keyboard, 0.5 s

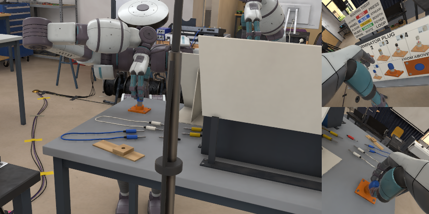R -70 446 1486, 0 100 -8, -31 -7 -95, 16, tips 22 41 152, 34 79 155, 8 77 154. L 367 227 1547, 0 100 -1, 0 1 100, 119, tips 22 14 152, 30 -130 154, 6 -130 154. Base. Camera 515, 1 32 95, 100 -3 0

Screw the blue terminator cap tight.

R> a3 r3 s8 i4 e22 l3 x14 thumb -2 -20 8 index 1 11 3 middle 0 9 4
